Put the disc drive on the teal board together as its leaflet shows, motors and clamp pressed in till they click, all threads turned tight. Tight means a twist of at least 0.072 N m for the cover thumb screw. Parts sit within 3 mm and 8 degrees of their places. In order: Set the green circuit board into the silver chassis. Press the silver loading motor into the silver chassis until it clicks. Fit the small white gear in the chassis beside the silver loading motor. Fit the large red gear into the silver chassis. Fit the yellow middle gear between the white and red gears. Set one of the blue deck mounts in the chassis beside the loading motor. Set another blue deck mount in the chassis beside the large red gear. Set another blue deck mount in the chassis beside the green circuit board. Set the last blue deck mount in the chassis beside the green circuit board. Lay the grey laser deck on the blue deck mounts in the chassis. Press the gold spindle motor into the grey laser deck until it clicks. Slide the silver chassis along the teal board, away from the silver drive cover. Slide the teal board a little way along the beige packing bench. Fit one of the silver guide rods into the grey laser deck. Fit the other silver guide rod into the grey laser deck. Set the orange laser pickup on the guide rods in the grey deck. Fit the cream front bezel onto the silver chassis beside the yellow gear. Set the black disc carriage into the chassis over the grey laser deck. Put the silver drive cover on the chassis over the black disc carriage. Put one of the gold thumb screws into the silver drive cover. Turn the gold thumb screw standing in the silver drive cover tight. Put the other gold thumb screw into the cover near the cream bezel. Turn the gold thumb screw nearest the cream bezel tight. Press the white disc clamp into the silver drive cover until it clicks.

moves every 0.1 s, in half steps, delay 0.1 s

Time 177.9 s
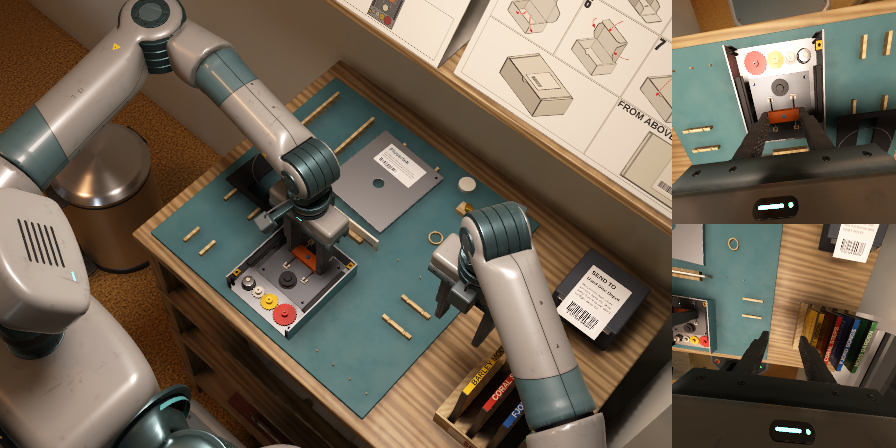C559 R553787377500600500575500433056e569740296 L496822423499600499426500567055e435748482

hold
L497502500
hold
hold
hold
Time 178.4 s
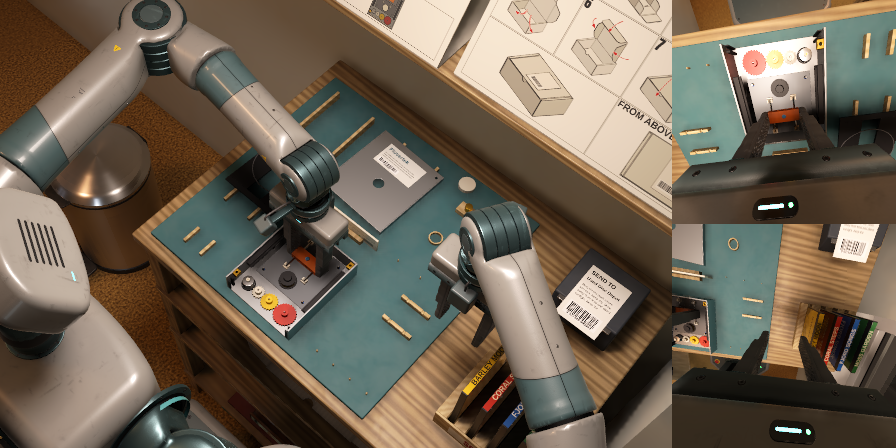C559 R553787377500600500575500433056e569740296 L496823423499600499426500567055e435749482

L497500500498500501510
L497500500498500501505
L499498498
L499474498e500476497
L501444502502502499500e499464498
